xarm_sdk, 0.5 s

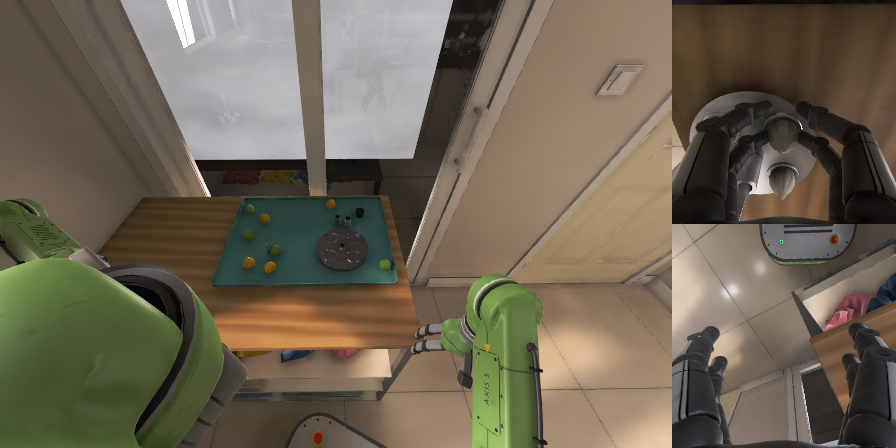R 369 -120 60, 0 0 -100, 0 100 0, 126, tips 18 -74 147, 18 74 147, -18 74 147, -18 -74 147. L 151 812 49, -1 3 -100, 91 41 0, 22, tips 18 19 146, 18 -19 146, -18 -22 147, -18 22 147. Base. Head 25 46. Camera 104 37 667, 63 29 -72, 42 -91 0
right.set_servo_cartesian([369.1, -119.6, 60.1, -180.0, -0.1, 180.0])
right.set_gripper_position(850)
right.move_thumb(18.4, -73.8, 146.7)
right.move_index(18.4, 73.7, 146.7)
right.move_middle(-18.4, 73.7, 146.7)
right.move_ring(-18.4, -73.6, 146.7)
left.set_servo_cartesian([151.4, 812.1, 48.7, -180.0, -2.0, 114.1])
left.set_gripper_position(147)
left.move_thumb(18.4, 18.8, 146.5)
left.move_index(18.4, -19.0, 146.3)
left.move_middle(-18.4, -21.7, 147.0)
left.move_ring(-18.4, 21.7, 147.0)
base.move(0.0, 0.0, 0.0)
head.move(25.0, 45.8)

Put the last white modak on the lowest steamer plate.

right.set_servo_cartesian([368.9, -119.5, 60.2, -179.9, -0.1, 180.0])
left.set_servo_cartesian([151.3, 812.1, 48.6, -180.0, -2.0, 114.1])
left.set_gripper_position(272)
left.move_thumb(18.4, 29.2, 146.6)
left.move_index(18.4, -27.6, 146.4)
left.move_middle(-18.4, -28.7, 146.2)
left.move_ring(-18.4, 28.5, 146.2)
base.move(0.0, 0.1, 0.0)
head.move(24.9, 45.8)
